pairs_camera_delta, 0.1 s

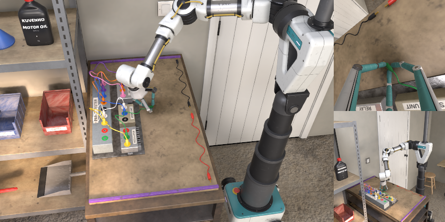R -82 -21 1743, 28 44 85, -65 74 -17, 16, tips 0 -18 200, 10 6 199, -12 6 199. Base. Camera 1229, 2 -72 -70

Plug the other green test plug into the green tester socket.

position x=+2 y=+0 z=+3 grip=-3 thumb thumb_x=+0 thumb_y=+2 thumb_z=+0 index index_x=-1 index_y=+0 index_z=+0 middle middle_x=+1 middle_y=+0 middle_z=+0 | base forward=+0 left=+0 turn_left=+0.0
